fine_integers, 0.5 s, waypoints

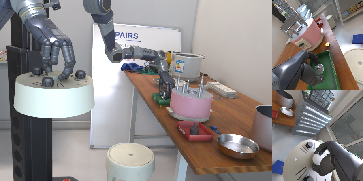R 408 -267 306, 0 0 -100, 99 15 0, 31, tips 16 23 124, 25 69 125, 6 71 125, -10 43 56, -22 42 51. L 273 600 35, 0 0 -100, -91 42 0, 44, tips 15 -17 124, 24 -77 125, 6 -77 125, -10 -40 66, -21 -38 59. Base. Camera 927 -674 460, -53 80 -28, 81 58 9
40823,-26735,30609,-20526,-23764,25,3143,1556,2334,12388,2497,6889,12505,577,7065,12511,-998,4297,5574,-2177,4158,5085,27284,59953,3525,16889,-26484,-3,4448,1487,-1704,12415,2366,-7653,12548,637,-7651,12539,-987,-4028,6607,-2141,-3824,5882,0,0,0

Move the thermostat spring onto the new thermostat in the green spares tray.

40827,-26730,30654,-20525,-23763,20,1662,1870,4942,11579,2193,5665,12216,605,5663,11987,-1038,4257,5573,-2108,4070,5159,27358,60049,2534,16886,-26491,-7,4417,1529,-1681,12413,2413,-7660,12513,633,-7731,12496,-996,-4030,6557,-2127,-3877,5937,-2,1,2
